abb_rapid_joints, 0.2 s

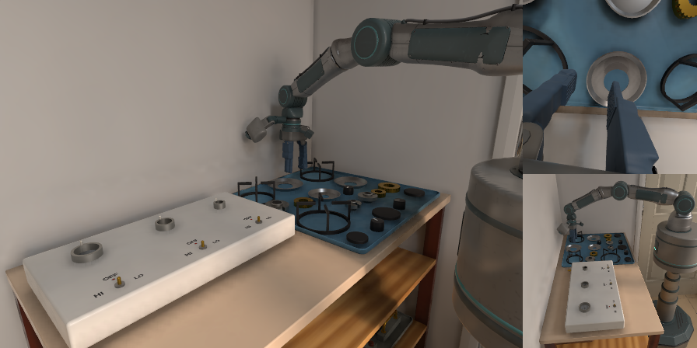R joints 2 76 41 4 63 -7, 788 -9 65, -1 6 -100, -5 100 6, 52. Torso joints 317. Base. Camera -122 686 387, 81 -51 -28, -54 -84 -3
MoveAbsJ [1.9,76.0,41.1,4.1,63.3,-6.6], vmax, fine, tool0;
g_MoveTo 52.0;
Set_torso [317.0];
Set_base [0.0,0.0,0.0];

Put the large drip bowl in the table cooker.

MoveAbsJ [1.9,76.6,41.0,4.4,62.1,-6.9], vmax, fine, tool0;
Set_base [0.2,-0.2,0.0];
